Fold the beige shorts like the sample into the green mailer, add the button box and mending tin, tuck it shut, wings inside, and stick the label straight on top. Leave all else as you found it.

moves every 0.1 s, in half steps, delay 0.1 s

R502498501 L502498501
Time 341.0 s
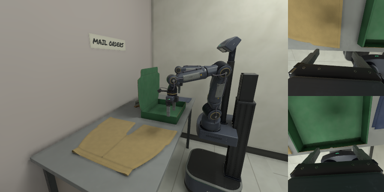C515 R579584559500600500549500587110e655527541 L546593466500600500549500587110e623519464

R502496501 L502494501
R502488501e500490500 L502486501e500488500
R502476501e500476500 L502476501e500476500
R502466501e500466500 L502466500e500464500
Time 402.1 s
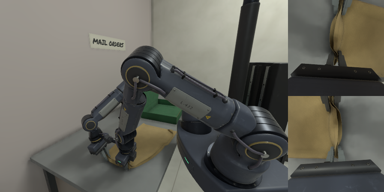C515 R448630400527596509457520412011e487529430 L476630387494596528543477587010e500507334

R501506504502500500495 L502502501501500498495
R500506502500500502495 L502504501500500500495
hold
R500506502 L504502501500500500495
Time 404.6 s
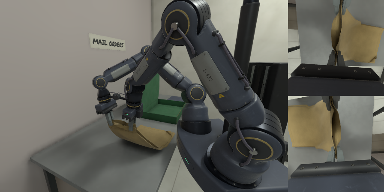C515 R456585412519598496454506411007e507496450 L483584398488598515546492588007e526480337

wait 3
R502498500
L503500497
L503500495
hold
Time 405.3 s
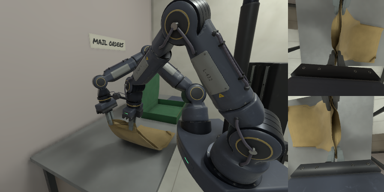C515 R456585412519598497454506411007e507496450 L483584398488598515546492588007e526480337

L501498498
hold
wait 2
R505482505498502500500 L507482504499500502500
R511464512496504501500 L513464513499502502500
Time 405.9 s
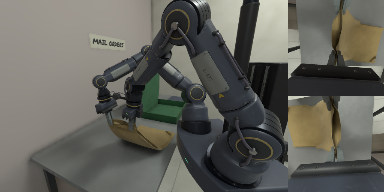C515 R456584412519598496454506411007e508495450 L483584398488598515546492588007e527479337

R516444517497504503500 L519446520497504503500
R517436519497506503500 L520436522495506503500
R517432521495506503500 L519432520495506503500
R519432520495506503500 L518432516497506503500
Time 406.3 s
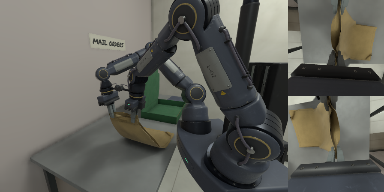C515 R459572416518598492450502413007e516488455 L487572402486598513549496587007e533476337

R521430518495506503500 L518432514497506503500
R520430516497506503500 L517430510495506503500
R520432516497506503500 L516432507495506503500
R520432516495506503500 L513432503495506503500
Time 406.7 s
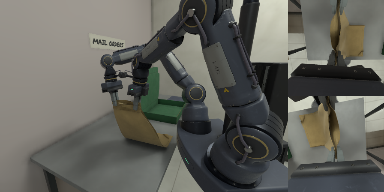C515 R462559420515598488447498415007e524484457 L490559405484598510552500585007e537473336

R522430513495512503500 L510432498495510505500
R521430511495518503500 L509430494495516505500
R523430511495520505500 L508428490495522505500
R525428511495522505500 L507428488495524505500
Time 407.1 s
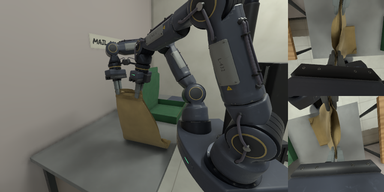C515 R467542424510598483438492422007e537477459 L492542405481598508561505579007e543471333

R527430508497524503500 L509430486495524505500
R524430507497524505500 L509430486495524505500
R524436505495524505500 L505436486495524505500
R523442503495524505500 L504442489495524505500
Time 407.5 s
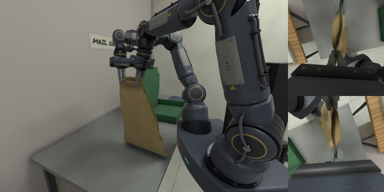C515 R472529426504598479427488432007e545474459 L493529403479597508573510568007e545470330

R523450501497524505500 L500450490495524505500
R520456499497524505500 L498456490497524505500
R520458497499524504500 L496458491499524504500
R520458497499524504500 L498458490499524504500
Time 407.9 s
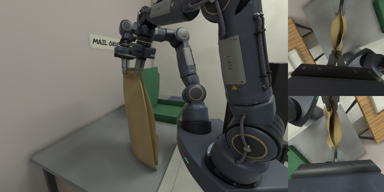C515 R476517427495597476416483449007e556471459 L492517401477597510584515551007e546469328

R520460497499524504500 L497460488499524504500
R520462497499526502500 L495462489499524504500
R520464497499524502500 L495464489499524504500
R518466498499524504500 L495466487499524504500
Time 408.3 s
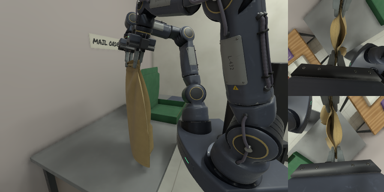C515 R480508426488596477408480466007e562471458 L491508399476596514592518535007e546470326

R519470495499524504500 L495470487499524504500
R519472494499524504500 L494474485499526504500
R517476494499524504500 L492478485499524504500
R517480494499524504500 L492480485499524504500
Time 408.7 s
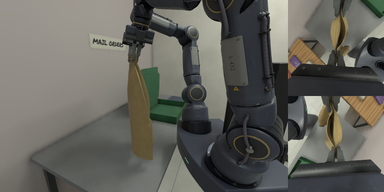C515 R484503426482596478404477481007e566470458 L489503396476596517596521519007e546470324

R515486494499520504500 L495486489499520504500
R511492495499514502500 L498490490499512502500
L501494494499506502500
R503498497500502500500 L501498498
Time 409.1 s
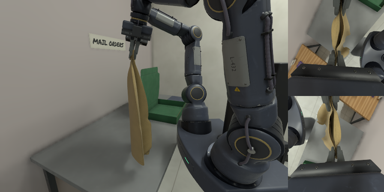C515 R486500425476595481403475496007e571470458 L488500394476595519597523505007e545470323

L502498500500500500500
hold
L503498497
R502498500
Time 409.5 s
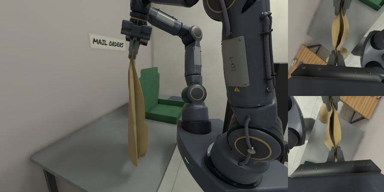C515 R486500425476595481403475496007e571470458 L488500394476595519597523505007e545470323

hold
hold
R503496497
hold
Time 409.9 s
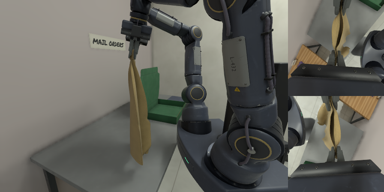C515 R486500425476595481403475496007e571470458 L488500394476595519597523505007e545470323

hold
hold
hold
hold
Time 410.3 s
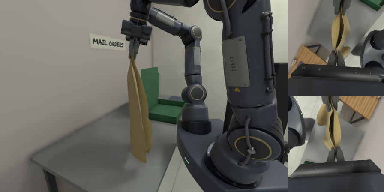C515 R486500425476595481403475496007e571470458 L488500394476595519597523505007e545470323

hold
hold
hold
hold
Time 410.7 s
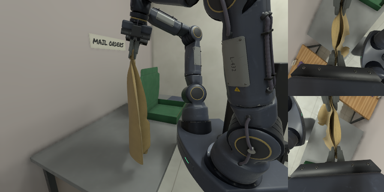C515 R486500425476595481403475496007e571470458 L488500394476595519597523505007e545470323

hold
hold
hold
hold
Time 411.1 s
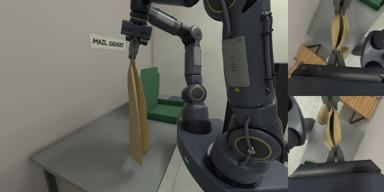C515 R486500425476595481403475496007e571470458 L488500394476595519597523505007e545470323

hold
hold
hold
hold
